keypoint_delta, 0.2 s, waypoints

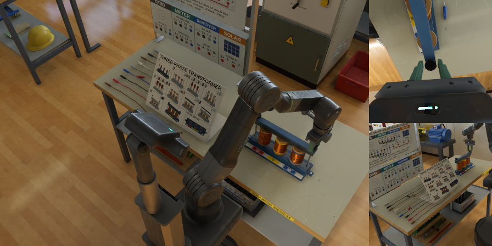R 473 1247 876, 0 100 0, 74 0 67, 38. Base. Camera 1437, -4 77 63, 100 5 0

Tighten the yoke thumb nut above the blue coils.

R500500501545501480455501518 B500500500
